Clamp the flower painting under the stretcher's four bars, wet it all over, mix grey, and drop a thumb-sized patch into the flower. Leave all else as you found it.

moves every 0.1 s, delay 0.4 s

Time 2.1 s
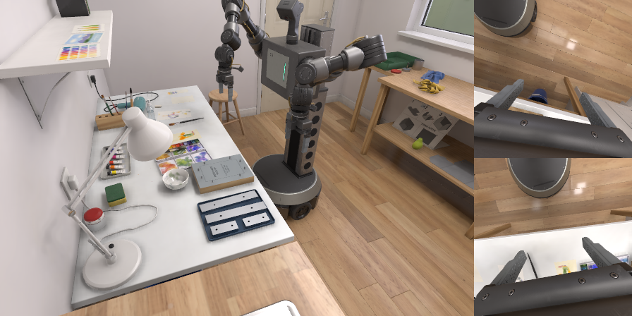C535 R485651601500600500542500409110e496547658 L561661497500600500542500409110e618569506

hold
R500499500 L500499500
R500496500e500496500 L500496500e500496500
R500491500e500491500 L500491500e500491500
R500487500e500486500 L500486501e500486500
R500483501e500483500 L500483501e500483500
R500479501e500480500 L500479501e500480500
R500475500e500477501 L500475500e500477501
R500472500e501475502 L500472500e501475502
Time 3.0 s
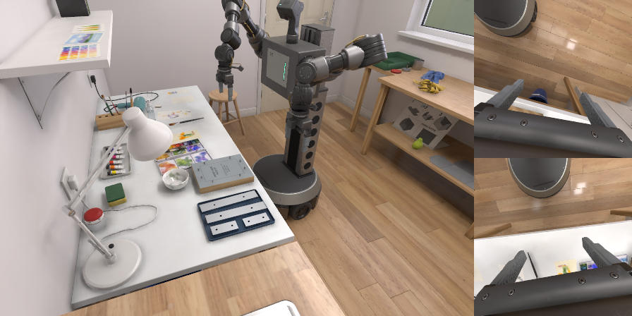C535 R485649601500600500542500409110e496546658 L561659497500600500542500409110e618568507

R500473500e502475502 L500473500e500475502
R500476501e501477501 L500476500e500477501
R500478501e500478500 L500478500e500478500
R500478500e500478500 L500478500e500478500
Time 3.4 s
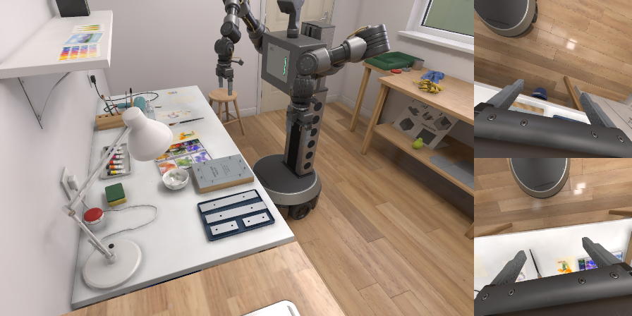C535 R485641601500600500542500409110e496538658 L561651497500600500542500409110e618560507

R500479500e500478499 L500479500e500479499
R500478500e500478499 L500478501e500478500
R500478501e499478500 L500478501e500478499
R500477500e500477500 L500476500e500477500
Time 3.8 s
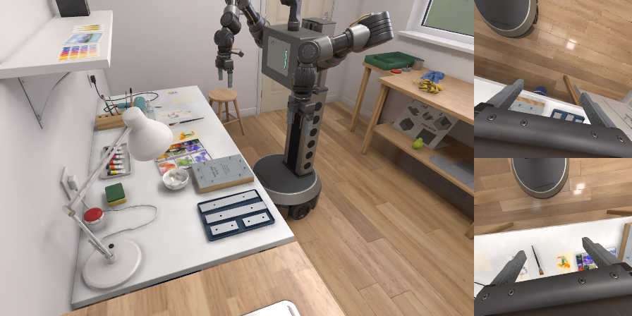C535 R485631601500600500542500409110e497529659 L561641497500600500542500409110e618550507

R500478501e500477500 L500478500e500478500
R500478500e500478500 L500478500e500478500
R500479500e499479500 L500479500e500478500
R500477500e500478500 L500477500e500478500
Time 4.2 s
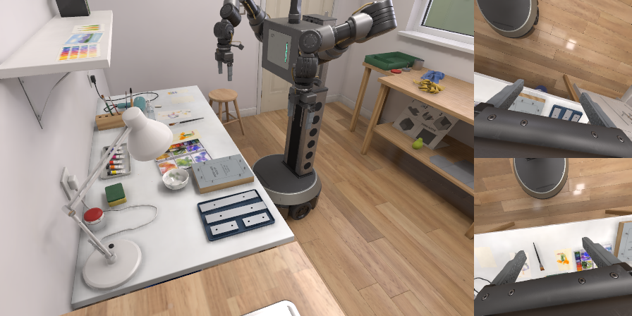C535 R485623601500600500542500409110e497520659 L561633497500600500542500409110e618542507

R500477500e500477500 L500477500e500477500
R500478501e500477500 L500478501e500478500
R500477501e500477500 L500477501e500477500
R500478501e500478500 L500477501e500478500
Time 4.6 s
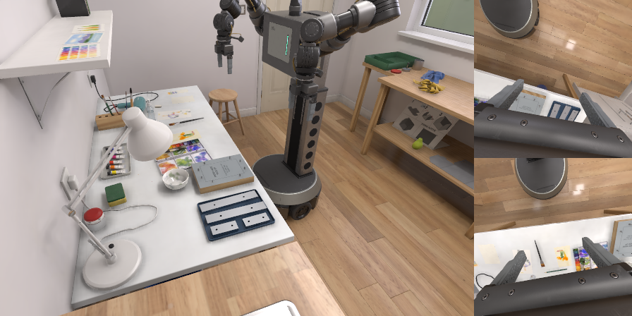C535 R485614601500600500542500409110e497511659 L561624497500600500542500409110e618533507

R500478500e500478500 L500478500e500478500
R500478500e500478500 L500478500e500478500
R500478500e500478500 L500479500e500478500
R500478500e500478500 L500477500e500478500
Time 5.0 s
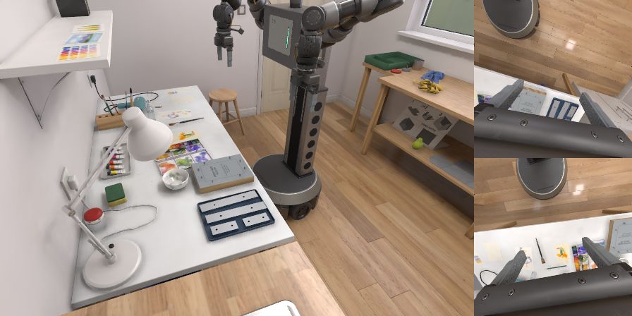C535 R485605601500600500542500409110e497502659 L561615497500600500542500409110e618524507

R500478500e500478500 L500477500e500478500
R500478500e500478500 L500478500e500478500
R500478500e500478500 L500478501e500478500
R500477501e500477500 L500477501e500477500
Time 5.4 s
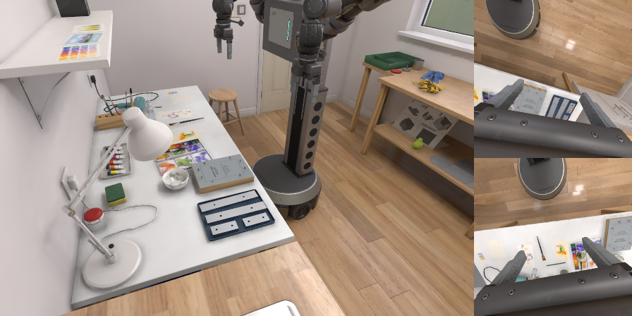C535 R485596601500600500542500409110e497493659 L561606497500600500542500409110e618515507

R500477501e500477500 L500477500e500477500
R500478501e500477500 L500478500e500478500
R500479500e499478500 L500479500e500478500
R500480500e499479499 L500479501e500479499
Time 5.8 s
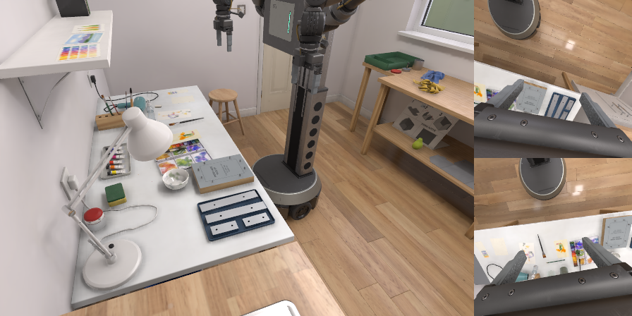C535 R485587601500600500542500409110e497485659 L561598497500600500542500409110e618506507

R500481500e498479498 L500481500e500480498
R500485500e498482498 L500485500e499483498
R500490500e499488499 L500490500e499488499
R500495500
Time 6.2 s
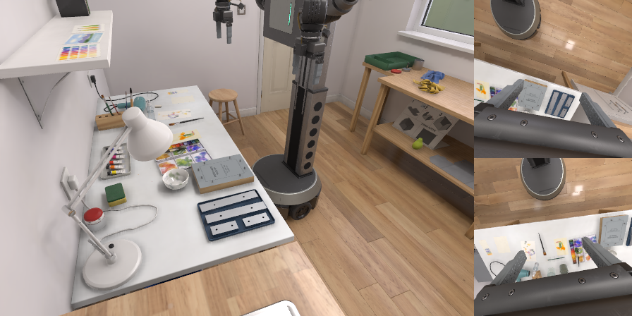C535 R485579601500600500542500409110e497476659 L561589497500600500542500409110e618498507

hold
hold
hold
R495492514498503501500
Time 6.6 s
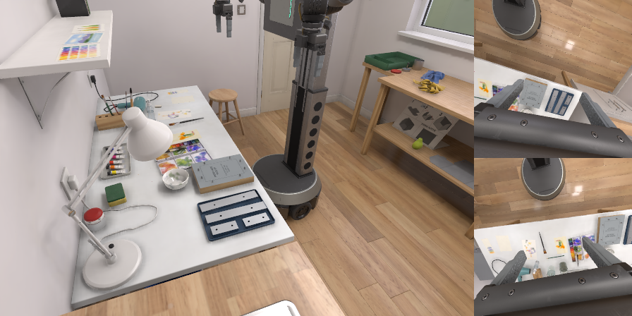C535 R485573601500600500542500409110e496469658 L561583497500600500542500409110e618491506

R488484527497507503500
R482476540495510504500
R481473546494511504500e487482556 L500498503
R480472548494511504500e479488564
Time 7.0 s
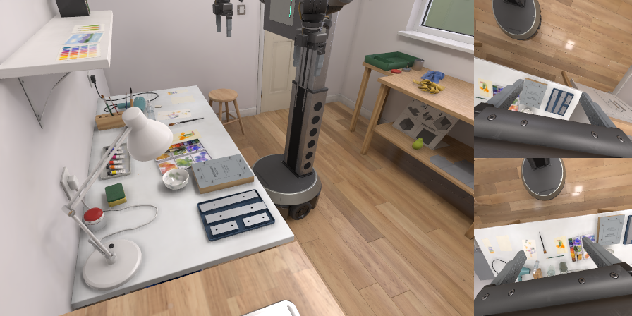C535 R485572601500600500542500409110e496469658 L561582497500600500542500409110e618491506

R481474545494510504500e479495563
R484479536496508503500e484499551
R489486525497506502500e492500535
R494492512e498499517
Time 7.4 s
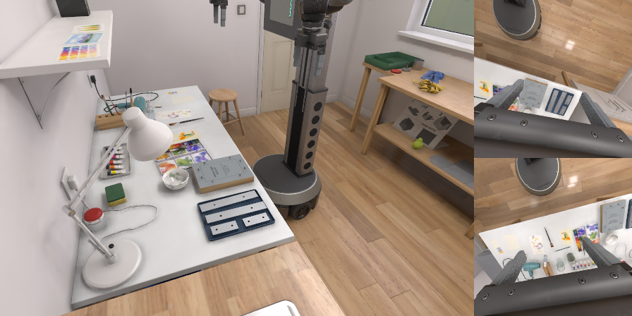C535 R478563616494600493530495405110e494462674 L561582497500600500542500409110e618491506

Re501499506
hold
hold
hold
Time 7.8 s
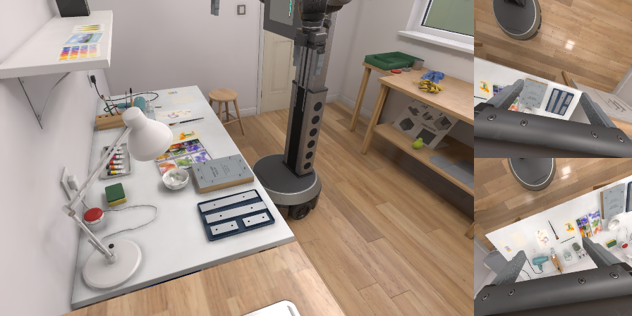C535 R472556630489599488520490403110e487460697 L561582497500600500542500409110e618490506

hold
L502502500
L505506497501501501500
L509513495501502502500
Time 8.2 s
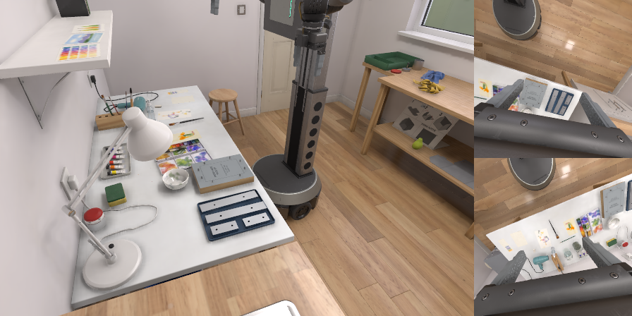C535 R472555629489599488520490403110e487460697 L561582497500600500542500409110e618491506

L512519494502504502500
L515526495503505502500
L516532496503506503500
L516539499503508503500e522541491
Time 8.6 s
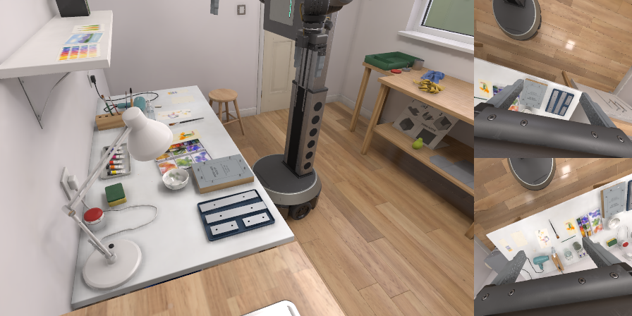C535 R472555630489599488520490403110e487460697 L562584497499600501542501409110e619492506

L514546504504511503500e520549490
L511554510505514503500e516555490
L507560517506517504500e511560492
R500500500 L501564525506520504500e504564493
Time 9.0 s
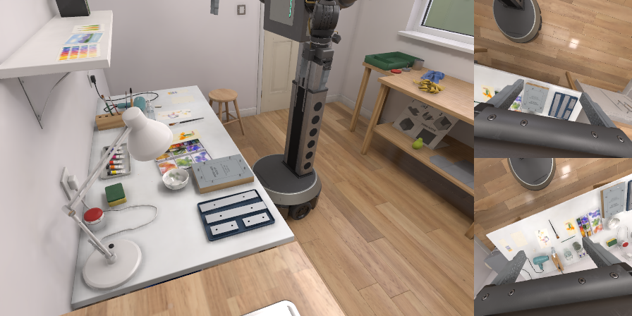C535 R472555630489599488520490403110e487460697 L568595495496600505535506406110e626501503

L493566534506524504500
L486565543506527504500e487570496
L479565551506531505500e477569498
L471559556505535506500e466565500
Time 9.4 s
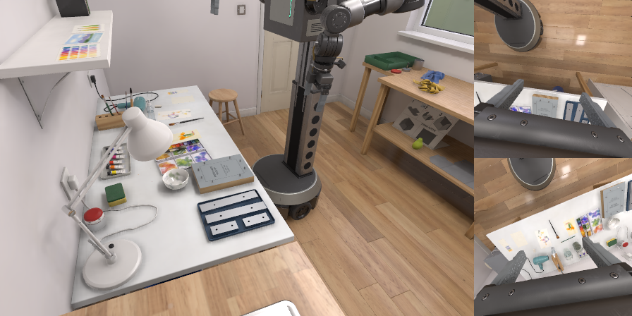C535 R472555630489599488520490403110e487460697 L572617499493599514515515402110e632522500

L468556561504539507500e457563503
L465548562502542508500e449557506
L463540562500544508500e442550509
L462533561499546508500e436543512
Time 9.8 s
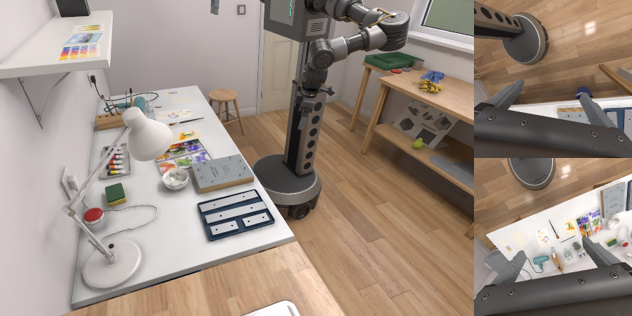C535 R472555630489599488520490403110e487460697 L566643516494597525475523406110e628550498

L464526555497546509500e434532514
L466520550496546509500e434524516
L467516544494546509500e433517518
L469511536493543508500e436510520
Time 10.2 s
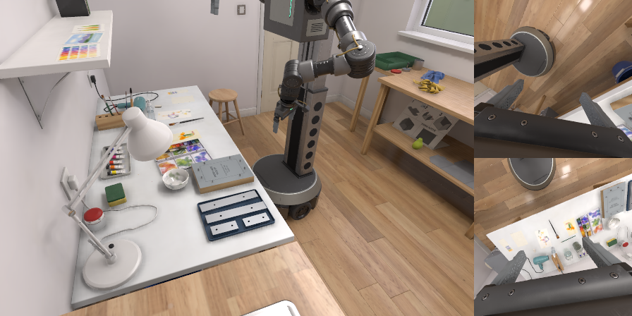C535 R472555630489599488520491403110e487460697 L552661541500596530425520436110e608574500

L472507529492540508500e442504520
L475504523491537507500e447500519
L478503517491534506500e453497518
L480501512492529505500e461495517
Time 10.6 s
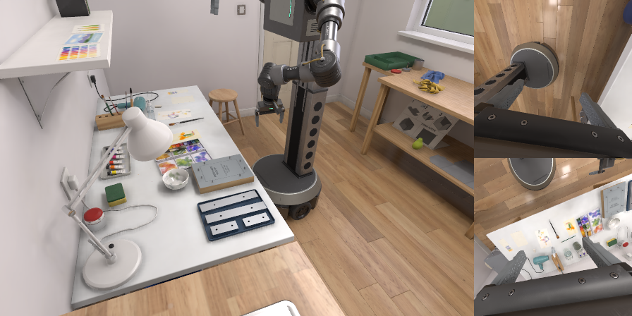C535 R472555630489599488520491403110e487460697 L538669560505597522401507493110e582584506

L483500508493524504500e469494514
L487499506494519504500e476494511
L491499503496513503500e483495508
L495499502498507502500
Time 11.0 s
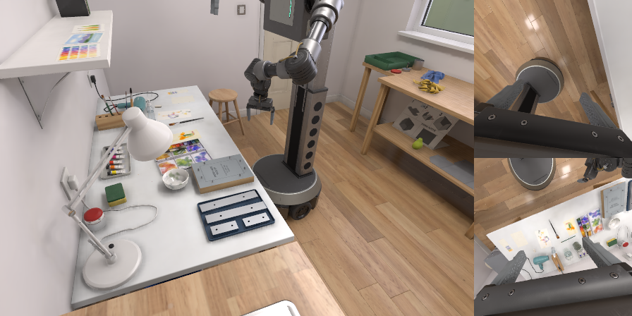C535 R472555630489599488520490403110e487460697 L529671569504600508409500541110e560585514

L498500501499502500500
hold
hold
hold
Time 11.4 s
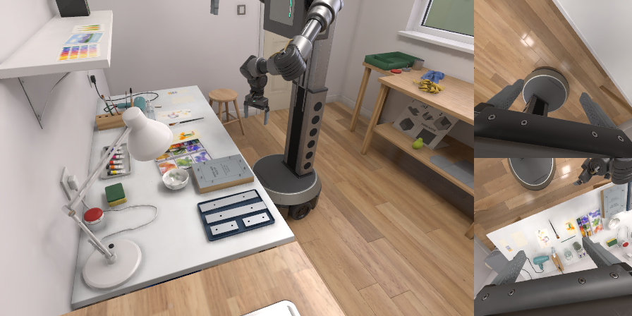C535 R472555630489599488520490403110e487460697 L524671571500600501421500562110e550582519

B502500504
B508500515
B516500530
L500501498 B524501545
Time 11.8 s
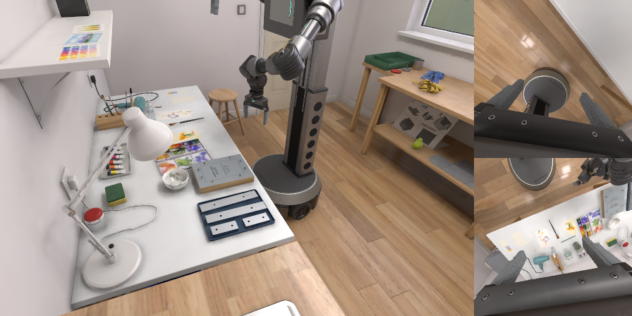C535 R472555630489599488520490403110e487460697 L524671571500600500422500562110e549582520

R497501495 B531502558
R498501495 B537502567
B540503573
R501500498 L501500499 B541503576
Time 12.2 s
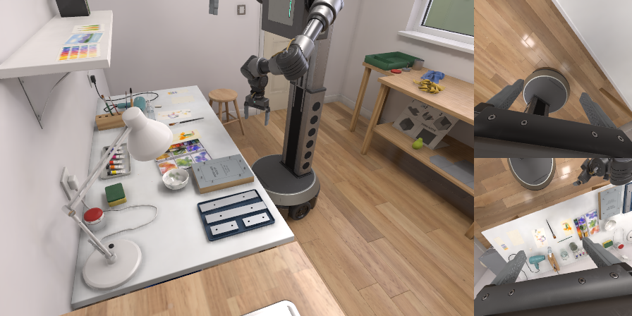C535 R471555623490599487525490404110e483460692 L525671566500600500419500558110e551582517

B541503577
B540503571
B537502567
B531502555
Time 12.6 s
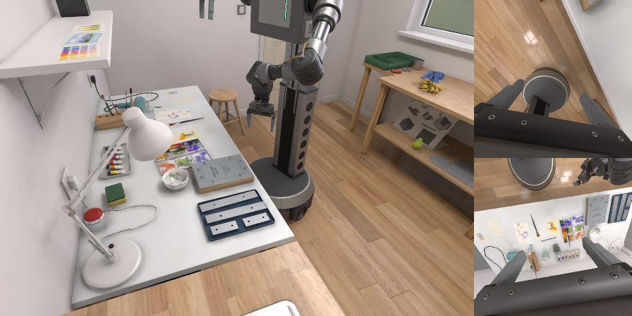C535 R465555592493599486544490411110e466460665 L530671548500600500409500541110e565582506

R500500502 B523501543
L500499502 B515501529
L500498503 B507500513
R500498506 L499498503 B503500499
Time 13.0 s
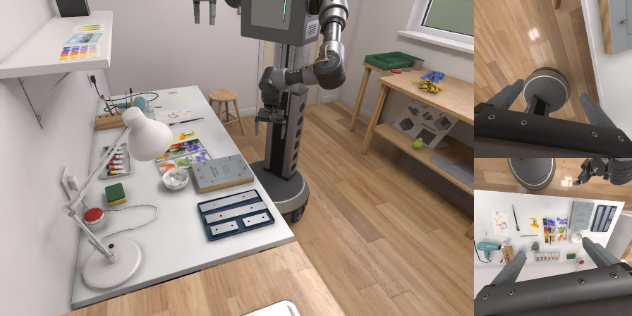C535 R467556557496599485562491422110e450460625 L539671528500600500402500520110e585582495

B503500488
B505500477
B507500468
R498501498500501500500 L498501499 B509500458
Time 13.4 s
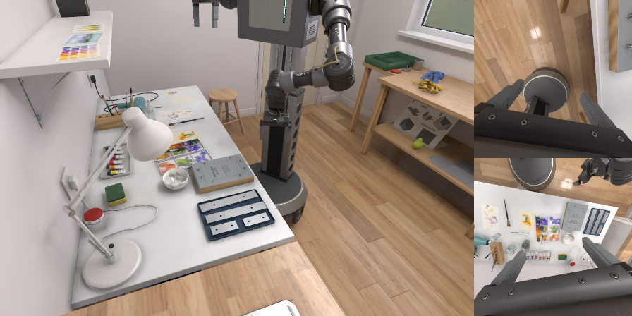C535 R469556550497599485566491425110e448460616 L542671525500600500401500515110e590582493

B512500450
B514500441
R499500502 B515499434
B517499427
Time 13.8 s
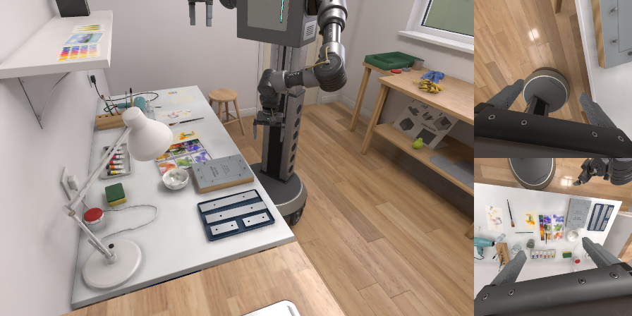C535 R462555555495599485561490421110e446460621 L534671524500600500402500522110e581582490

L499500500500501500500 B519499422
R499500501 L499500500 B520499418
B520499414
B520499412
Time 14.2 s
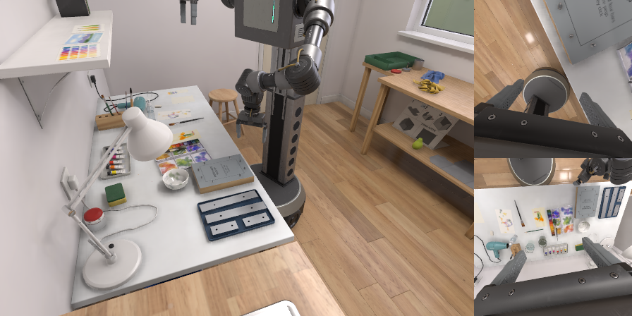C535 R447555568493599486546491411110e443460634 L513671525500600500408500538110e556582484

B520498412
B521498411
L500499501 B521498414
B520498417
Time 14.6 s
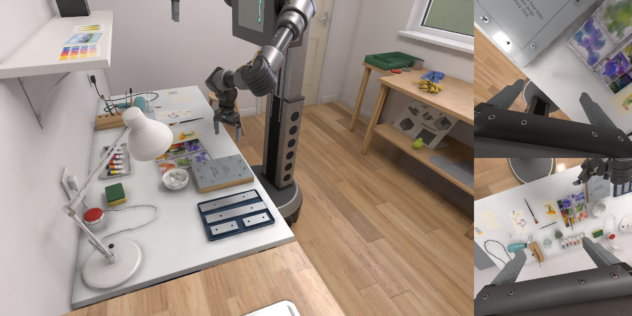C535 R431555588490599488524491403110e442460653 L485671531500600500419500559110e518582482

B519498420
B517499426
B516499432
B514499440
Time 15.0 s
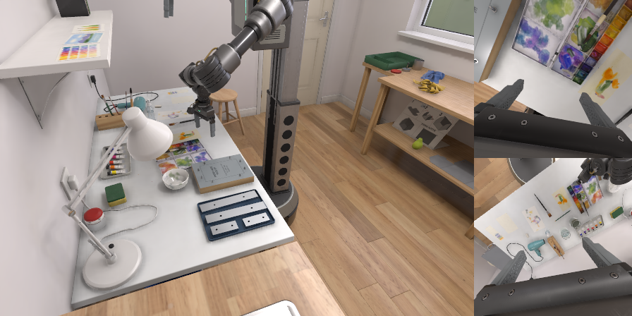C535 R419555614487599490500490400110e446460674 L458671546500600500436500577110e478582489

L501500499 B513499447
B510499457
R500500498 B508499466
L501500499 B506500475
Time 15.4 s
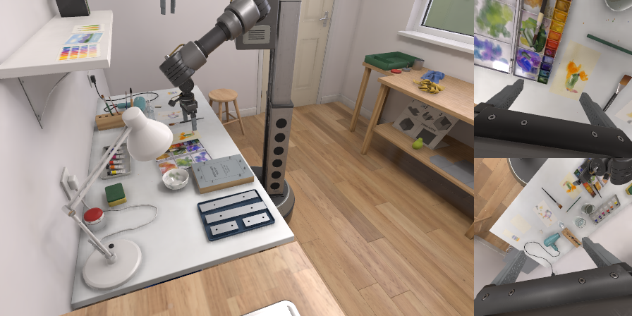C535 R415555637485599493480490403110e454460691 L439671562500600500453500588110e446582503

B504500485
R501499498 L501500498500499500500
hold
L501500499
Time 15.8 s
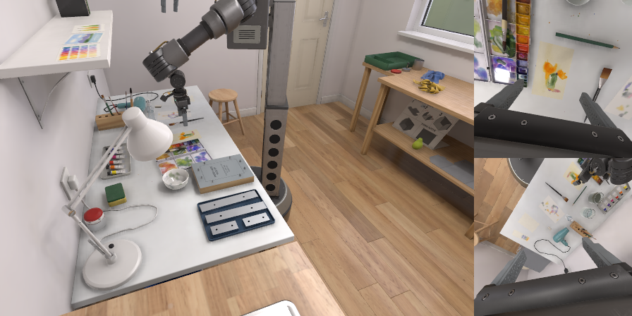C535 R414555650485599495468490406110e461460700 L429671573500600500464500593110e427582515

hold
R500500501
hold
hold
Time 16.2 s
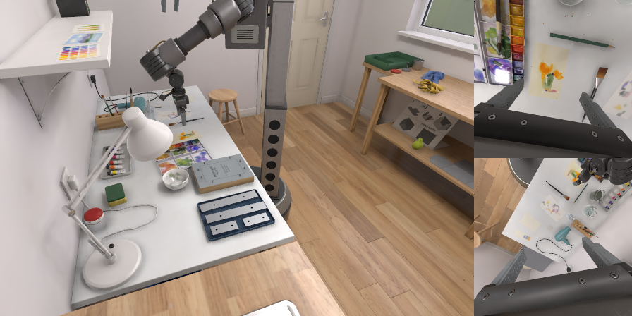C535 R414555651484599495466490406110e462460701 L428671575500600500465500594110e424582518

hold
hold
hold
hold
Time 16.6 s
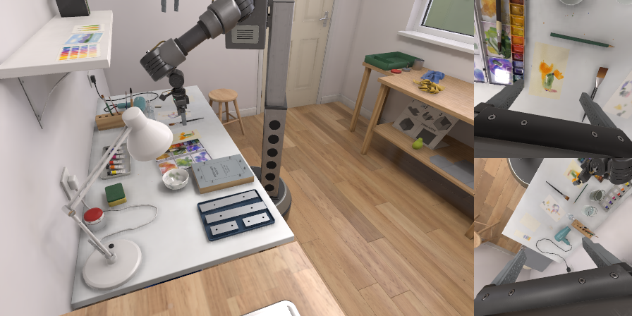C535 R414555651484599495467490406110e462460701 L428671575500600500465500594110e424582518

hold
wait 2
L501514497500499500500e503504499
L503529494500498500500e508511497
L504541491500497500500e514518496
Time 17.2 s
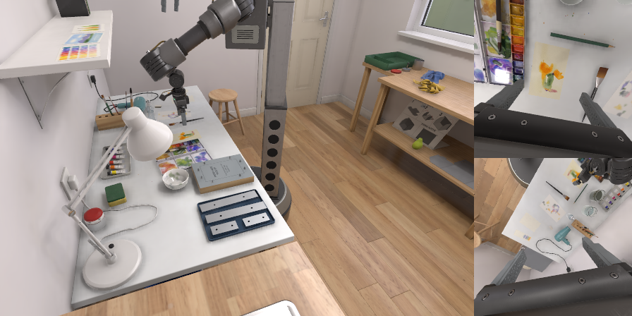C535 R414555651484599495467490406110e462460701 L428671575500600500465500594110e424582518

L504541492500497501500e516520496
L503534494e513517498
L502526497501498501500e509513499
L500519499e506509500
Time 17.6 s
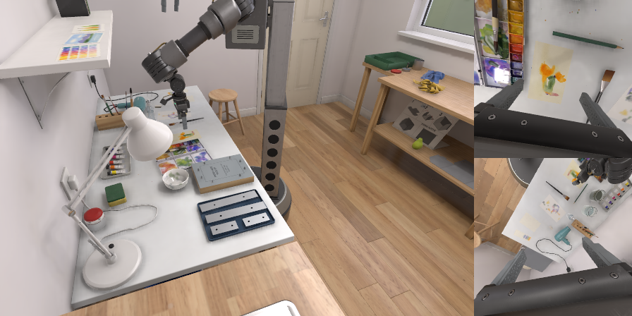C535 R415555651484599495467490406110e462460701 L429678573501600500463501593110e425584517

L500514499
L500508500
hold
hold
